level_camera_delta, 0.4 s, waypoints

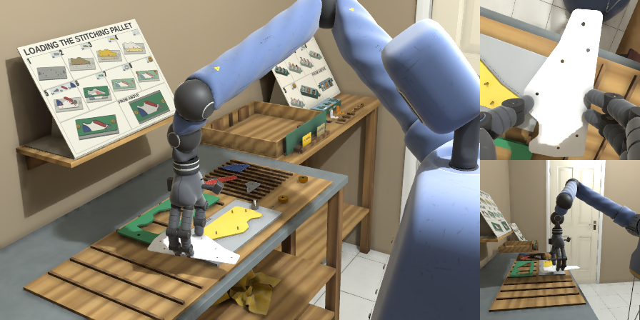R -141 739 1267, 0 100 0, -32 0 -95, 72, tips 0 -48 177, 15 47 178, -15 47 178. Base. Camera 826, -1 39 92, 100 3 0

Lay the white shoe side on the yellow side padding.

R533501569500581500485t500515498i500488499m500489499 B500500500
